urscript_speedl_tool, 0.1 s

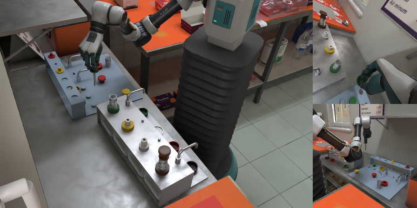R -202 762 1062, -2 100 -7, -35 -7 -93, 5, tips 15 36 124, 23 56 125, 6 56 125, -10 43 56, -22 42 51. Base. Camera 1834, 5 67 74, 100 -7 0

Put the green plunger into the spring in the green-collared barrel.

speedl(in_tool([0.175, 0.096, -0.055, 0.15, 0.00, -0.22]), a=5)
rq_move(255)
set_thumb([0.000, 0.010, 0.000])
set_index([0.000, -0.010, 0.000])
set_middle([0.000, -0.010, 0.000])
set_ring([0.000, 0.000, 0.000])
set_little([0.000, 0.000, 0.000])
set_base([0.000, 0.000, 0.00])
